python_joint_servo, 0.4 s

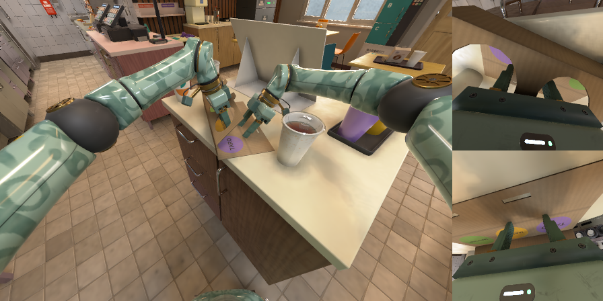R joints 107 23 -112 57 -63 80 81, 616 -101 18, -7 55 -83, -99 -13 0, 60. L joints 98 1 -75 48 -121 105 121, 606 -31 60, 0 -32 -95, 96 28 -9, 55. Torso joints 294. Base. Camera 162 -4 363, 70 -5 -71, -6 -100 0
right.servo_j([1.875, 0.397, -1.953, 0.989, -1.094, 1.401, 1.407])
right.gripper.move(0.060)
left.servo_j([1.717, 0.021, -1.310, 0.844, -2.109, 1.832, 2.113])
left.gripper.move(0.055)
torso.move(0.294)
base.move(0.000, 0.000, 0.000)

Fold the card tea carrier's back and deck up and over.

right.servo_j([1.861, 0.395, -1.959, 0.990, -1.104, 1.372, 1.417])
left.servo_j([1.717, 0.015, -1.312, 0.835, -2.114, 1.836, 2.145])
